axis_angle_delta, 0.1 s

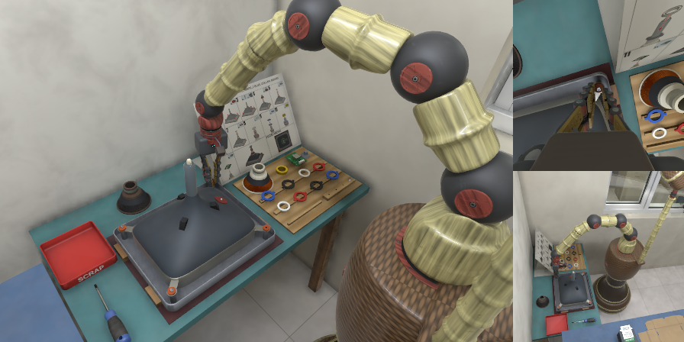R 712 -26 69, 0 0 -100, -41 -91 -1, 15. Base. Camera 81 609 834, 45 -63 -63, -79 -61 5

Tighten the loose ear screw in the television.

position: -0.1 -0.4 -0.1; rotation: -0.01 -0.01 1.00 31.5
base: 0.0 0.0 0.0
